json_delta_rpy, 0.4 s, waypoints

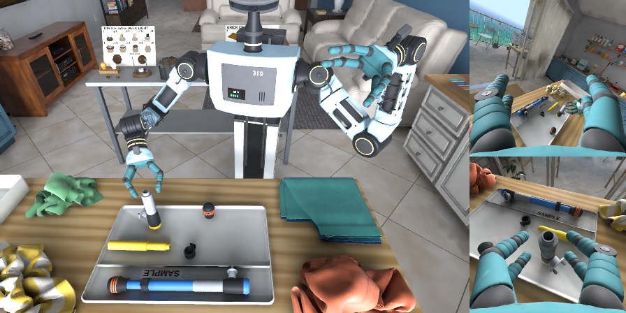R 515 -227 155, 65 45 -61, 57 -82 1, 55, tips 19 -36 131, 19 35 131, -19 36 131, -19 -36 131. L 406 295 531, 79 -61 -7, -54 -74 39, 112, tips 19 66 131, 19 -66 131, -19 -66 131, -19 66 131. Base. Camera 1033 208 765, -76 -22 -61, -27 96 -1

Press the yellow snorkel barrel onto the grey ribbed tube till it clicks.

{"right": {"position": {"x": -26.7, "y": -42.9, "z": 10.9}, "rotation": {"roll": -12.8, "pitch": 0.4, "yaw": 2.9}, "grip": 0.39, "thumb": {"thumb_x": 0.0, "thumb_y": 5.1, "thumb_z": 0.0}, "index": {"index_x": 0.0, "index_y": -5.1, "index_z": 0.0}, "middle": {"middle_x": 0.0, "middle_y": -5.1, "middle_z": 0.0}, "ring": {"ring_x": 0.0, "ring_y": 6.0, "ring_z": 0.0}}, "left": {"position": {"x": -0.2, "y": -0.3, "z": 0.1}, "rotation": {"roll": 0.1, "pitch": 0.0, "yaw": 0.0}}}
